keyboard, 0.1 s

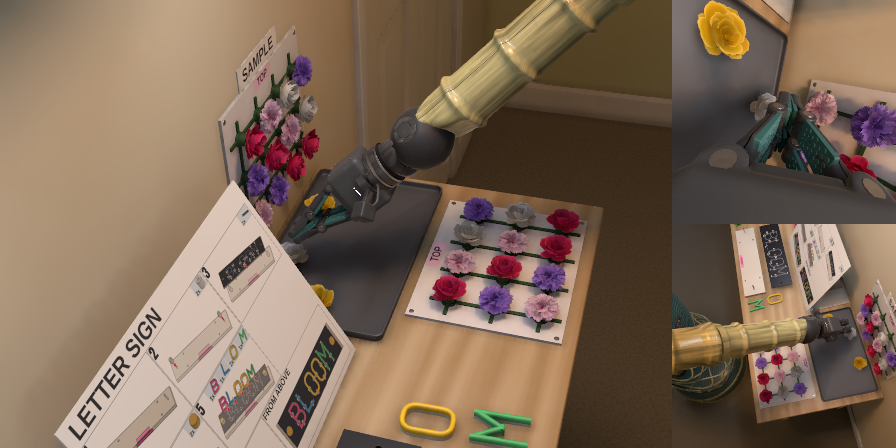R -93 872 1103, -74 67 5, -62 -72 30, 0. Base. Camera 963, -3 62 78, 100 5 0

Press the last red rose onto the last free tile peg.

> d9 r7 z40
